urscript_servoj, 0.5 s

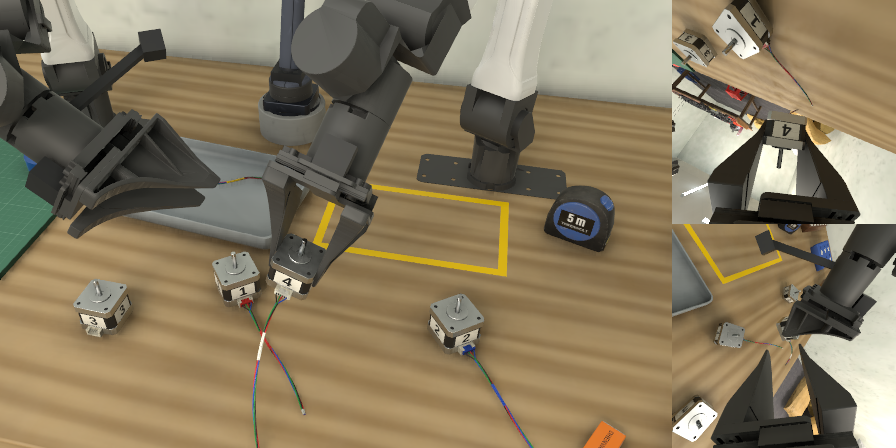R joints 27 16 98 31 46 56, 365 21 159, 4 81 -59, 23 57 79, 38. L joints 29 -9 130 12 95 26, 385 118 96, 68 -28 -68, 12 96 -27, 42. Camera 797 250 509, -75 -17 -64, -22 97 0
servoj([0.4761, 0.2837, 1.7076, 0.5479, 0.7976, 0.9770]) # right
rq_move(127) # right
servoj([0.4979, -0.1578, 2.2674, 0.2059, 1.6533, 0.4460]) # left
rq_move(113) # left

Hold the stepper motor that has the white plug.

servoj([0.5124, 0.3291, 1.6850, 0.5139, 0.8127, 1.0037]) # right
servoj([0.4120, -0.2935, 2.3240, 0.2191, 1.2043, 0.5388]) # left
rq_move(147) # left
